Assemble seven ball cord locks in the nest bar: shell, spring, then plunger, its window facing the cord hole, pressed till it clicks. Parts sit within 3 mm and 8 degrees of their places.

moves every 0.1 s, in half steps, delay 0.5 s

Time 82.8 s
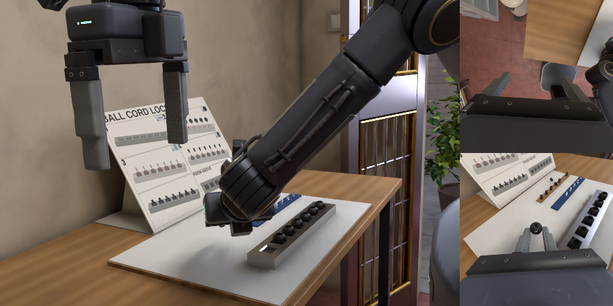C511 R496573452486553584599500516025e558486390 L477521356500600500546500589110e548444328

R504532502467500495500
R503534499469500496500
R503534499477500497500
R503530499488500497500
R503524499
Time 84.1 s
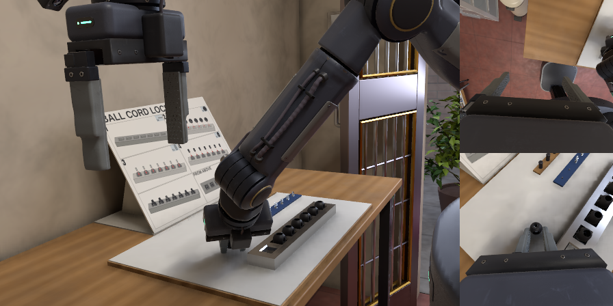C511 R496587451490574566599499516025e552484403 L477521356500600500546500589110e548444328

hold
R504494502
R504468502
R501440503500498500500
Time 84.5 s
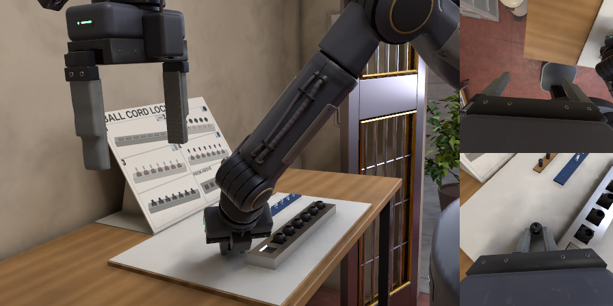C511 R496588451489574566599500516030e552484403 L477521356500600500546500589110e548444328

R501430518492486499500
R501440539484474496487
R502464564473458491500
R500488578467446486500
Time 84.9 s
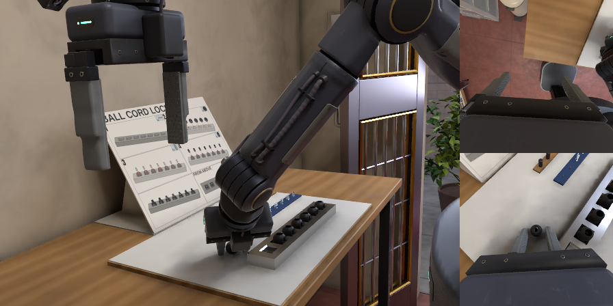C511 R496587451489574566599500516036e553482403 L477521356500600500546500589110e548444328

R501498587465440481500
R499500586467440480500
R499498582471440477500
R498496584474440474500
